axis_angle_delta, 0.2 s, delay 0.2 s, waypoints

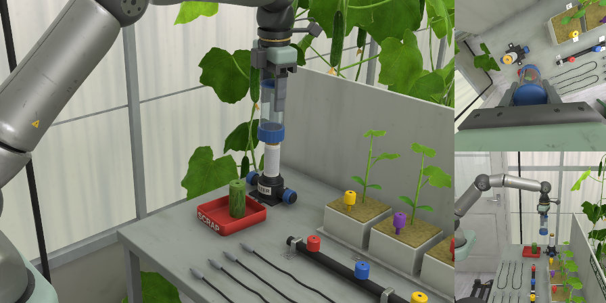R 663 -22 271, 0 0 -100, -32 -95 0, 52. Base. Camera -135 -781 653, 60 68 -41, 75 -66 0

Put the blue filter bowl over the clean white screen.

position: 5.7 4.8 -0.8; rotation: 0.00 -0.11 0.99 1.7; gripper: 4.0
base: 0.0 0.0 0.0
